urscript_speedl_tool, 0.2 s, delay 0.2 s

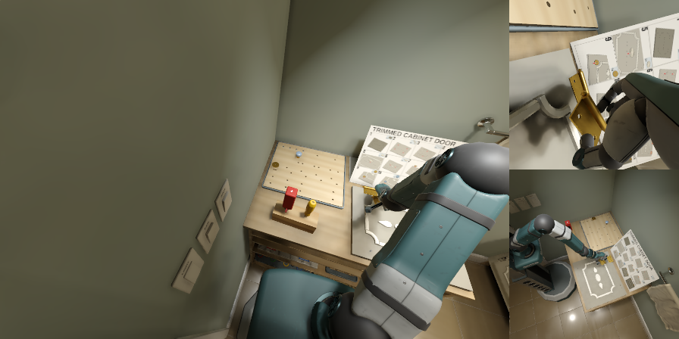R 576 757 425, 49 87 -5, 12 0 99, 23, tips 17 20 107, 17 72 108, 6 45 63. Base. Camera 837, 0 78 62, 100 0 0

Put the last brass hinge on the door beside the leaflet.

speedl(in_tool([-0.193, -0.027, 0.131, 0.16, -0.03, 0.23]), a=5)
rq_move(232)
set_thumb([0.000, 0.000, 0.000])
set_index([0.000, 0.000, 0.000])
set_middle([0.000, 0.000, 0.000])
set_base([0.000, 0.000, 0.00])
